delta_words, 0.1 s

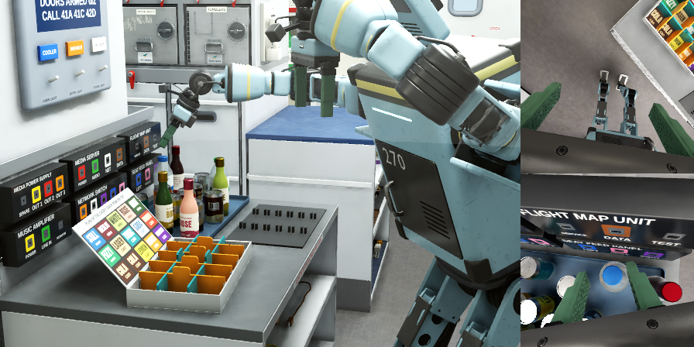R -288 435 2110, -54 84 -4, -8 0 100, 46. L 95 204 1309, 0 100 0, -33 0 94, 110. Base. Camera 639, 0 25 97, 100 0 0

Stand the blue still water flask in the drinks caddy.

R left 3 down 18 away 2 L right 0 B500500500
